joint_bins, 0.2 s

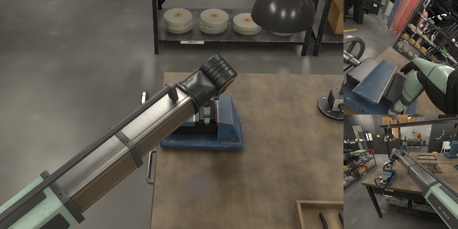R joints 3 103 148 148 27 -78 -48, 793 55 958, 0 0 -100, 71 71 0, 96, tips 15 -11 123, 24 105 125, 7 105 125, -10 40 66. Torso joints 493. Camera 98 -569 1796, 49 54 -68, 74 -68 -1

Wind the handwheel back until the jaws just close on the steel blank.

127 136 127 127 127 121 133 255 128 128 128 128 128 128 128 128 128 128 128 128 128
